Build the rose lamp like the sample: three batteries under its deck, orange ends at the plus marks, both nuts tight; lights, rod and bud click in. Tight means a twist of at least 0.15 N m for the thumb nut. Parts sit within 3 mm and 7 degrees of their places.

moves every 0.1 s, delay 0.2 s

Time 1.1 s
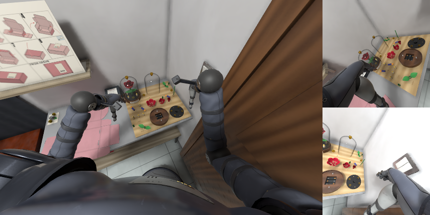C554 R540606341500600500519500598096t515488623i521606624m504606625r487607622l472604602e560620273 L445622332500600500481500402096t515512623i521394624m504394625r487393622l472396602e400620257 E511555

hold
R500501500
R500504499
R501510497499499501500
R502518494498499501500
R502525492497499501500e498512480
R502531489496498502500e496514474
R503536485495498503500e497516469
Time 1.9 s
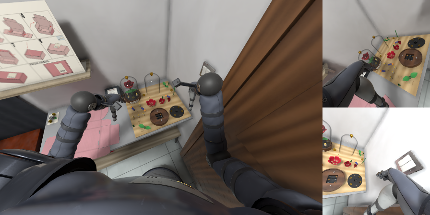C554 R540611339499600499518501598096t515488623i521606624m504606625r487607622l472604602e560623270 L445622332500600500481500402096t515512623i521394624m504394625r487393622l472396602e400620257 E511555

R504541481495498502500e498517463
R503546477495498502500e498516457
R504549472495498503500e497515452
R504550467494498503500e497512449
R504550462494498502500e497509446
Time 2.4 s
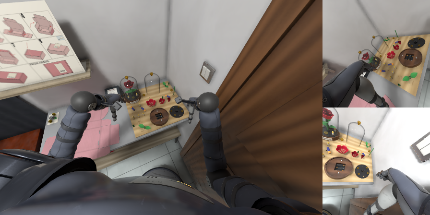C554 R541632330495599490514511598096t515488623i521606624m504606625r487607622l472604602e559631252 L445622332500600500481500402096t515512623i521394624m504394625r487393622l472396602e400620257 E511555

R503550457494498502500e496504443
R503549453493498502500e496500441
R504545449493498502500e496495442
R504541447494498501500e496492442
R504537445494498501500e497488444
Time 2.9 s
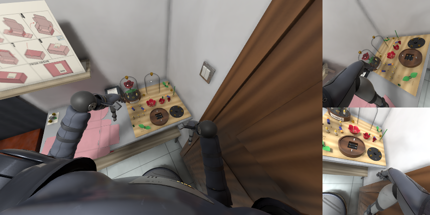C554 R543659308491597478509523597096t515488623i521606624m504606625r487607622l472604602e557635221 L445622332500600500481500402096t515512623i521394624m504394625r487393622l472396602e400620257 E511555

R503533445494498501500e497484447
R503528446495499500500e497480451
R503522448495499500500e498479456
R503518452495498500500e498479462
R503514457496498500500e498479467
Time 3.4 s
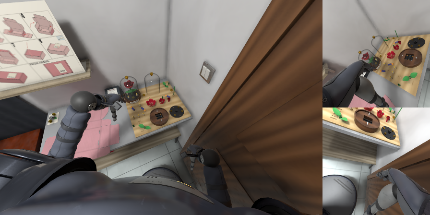C554 R545678278490594467506533594096t515488623i521606624m504606625r487607622l472604602e555627192 L445622332500600500481500402096t515512623i521394624m504394625r487393622l472396602e400620257 E511555

R502511462496499500500e499480472
R501508468496499500500e500483478
R502505475e500486483
R502503482498499500500e499490488
R500502490e499495493
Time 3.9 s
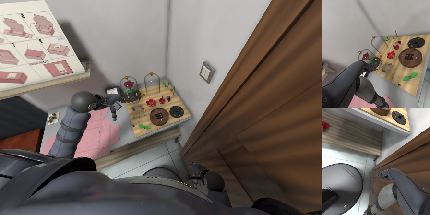C554 R546686255491591460503541591096t515488623i521606624m504606625r487607622l472604602e554617174 L445622332500600500481500402096t515512623i521394624m504394625r487393622l472396602e400620257 E511555

R499501496
hold
hold
hold
B500500508
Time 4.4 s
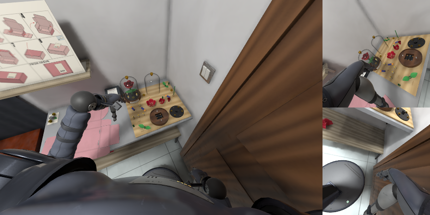C554 R546686250492590458502542591096t515488623i521606624m504606625r487607622l472604602e554613171 L445622332500600500481500402096t515512623i521394624m504394625r487393622l472396602e400620257 E511555

B500500523
B500500541
L498500499 B500500555
B500500563
R500500501 B500500566
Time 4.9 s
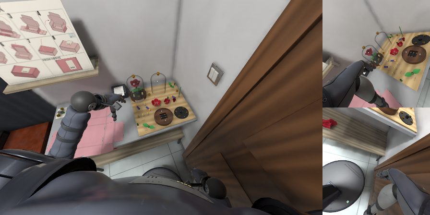C554 R546686250492590458502542591096t515488623i521606624m504606625r487607622l472604602e553613169 L445622332500600500481500402096t515512623i521394624m504394625r487393622l472396602e401620259 E511555

R500500501 B500500563
B500500555
B500500543
B500500527
L501500500
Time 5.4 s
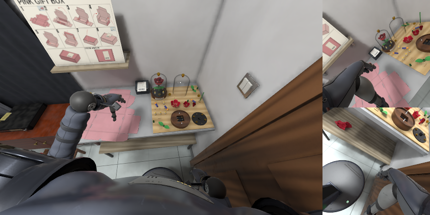C554 R546686250492590458502542591096t515488623i521606624m504606625r487607622l472604602e553614170 L445622332500600500481500402096t515512623i521394624m504394625r487393622l472396602e401620258 E511555

R501500499 L502500501 B502500494
B505500481
L501500501 B509500469
L501500502 B512500459
B514499450
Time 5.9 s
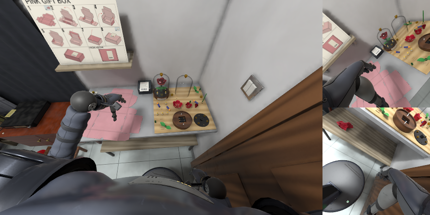C554 R546686250492590458502542591096t515488623i521606624m504606625r487607622l472604602e555614172 L446622332500600500481500402096t515512623i521394624m504394625r487393622l472396602e400620256 E511555

L501500501 B517499442
B519499435
R501500500 L502500500 B521499430
B522498425
B523498422
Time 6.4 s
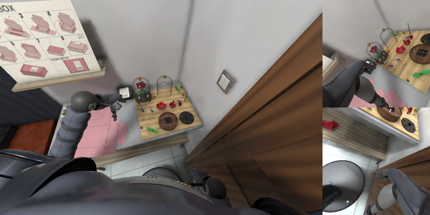C554 R546686250492590458502542591096t515488623i521606624m504606625r487607622l472604602e555613171 L446622332500600500481500402096t515512623i521394624m504394625r487393622l472396602e399620253 E511555

B523498422
B522498425
B521498427
B520498432
B519499438
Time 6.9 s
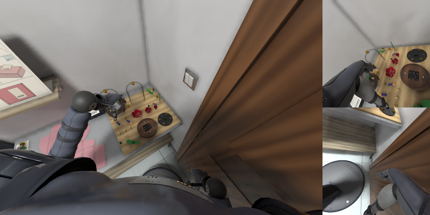C554 R547686250492590458502542591096t515488623i521606624m504606625r487607622l472604602e555613171 L446622332500600500481500402096t515512623i521394624m504394625r487393622l472396602e399620253 E511555

B516499446
B514499454
L499499499 B511499463
B507499475
L499500499 B503499486
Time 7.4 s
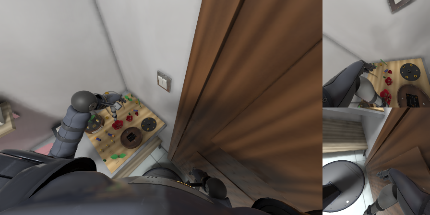C554 R546686250492590458502542591096t515488623i521606624m504606625r487607622l472604602e554613171 L446622332500600500481500402096t515512623i521394624m504394625r487393622l472396602e400620255 E511555

L498500498
hold
hold
hold
R500500501
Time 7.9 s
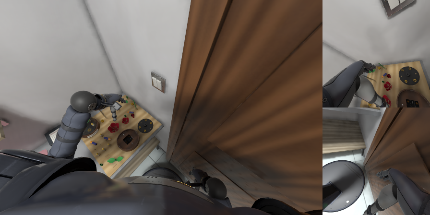C554 R547686250492590458502542591096t515488623i521606624m504606625r487607622l472604602e554613171 L445622332500600500481500402096t515512623i521394624m504394625r487393622l472396602e400620257 E511555

hold
hold
B500500500 E501500
E516502
E544506
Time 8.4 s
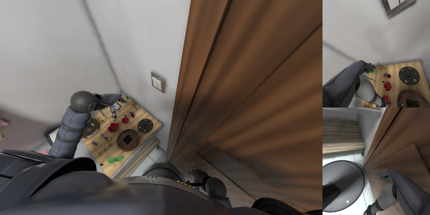C554 R546686250492590458502542591096t515488623i521606624m504606625r487607622l472604602e554614171 L445622332500600500481500402096t515512623i521394624m504394625r487393622l472396602e400620257 E511555

E578511
E604515
E616516
E609515
E584511
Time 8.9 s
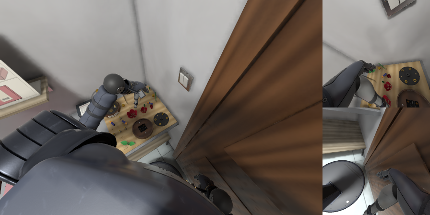C557 R550686235478590463532542585096t515488623i521606624m504606625r487607622l472604602e531613158 L481621346500600500450500414096t515512623i521394624m504394625r487393622l472396602e414619289 E530557

E550507
hold
hold
hold
hold
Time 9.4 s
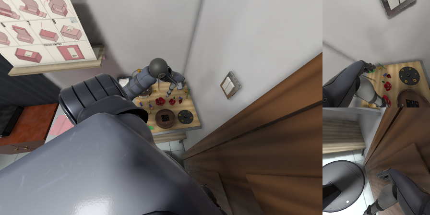C560 R547685218467590473560542568096t515488623i521606624m504606625r487607622l472604602e503612153 L522620346500600500423500437096t515512623i521394624m504394625r487393622l472396602e439618317 E550560

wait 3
Lr500504501
Li501500500m501500500r500524499l501512505
Li502500500m502500500r501558481l505543504
Lr502560455l507563481
Li502500500r502538451l505550456
Ll503523458
